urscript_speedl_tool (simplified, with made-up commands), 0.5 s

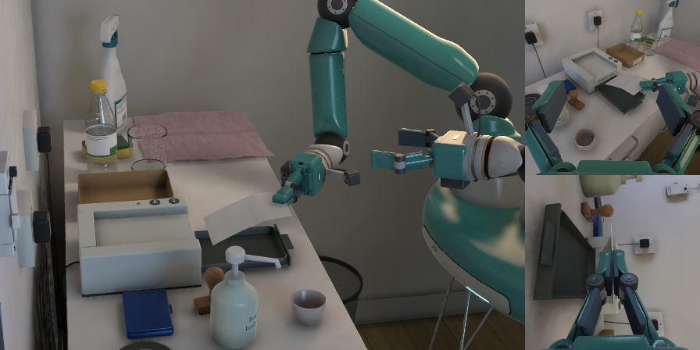R 61 712 1386, -45 7 -89, -11 -99 -3, 0. L 203 507 1171, -85 15 50, 51 2 86, 96. Camera 804, 2 43 90, 100 -4 0

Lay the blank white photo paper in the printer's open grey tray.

right: speedl(in_tool([0.004, 0.000, 0.029, 0.01, 0.00, 0.00]), a=5)
right: rq_move(255)
left: speedl(in_tool([0.000, 0.000, 0.000, 0.00, 0.00, 0.00]), a=5)
left: rq_move(0)
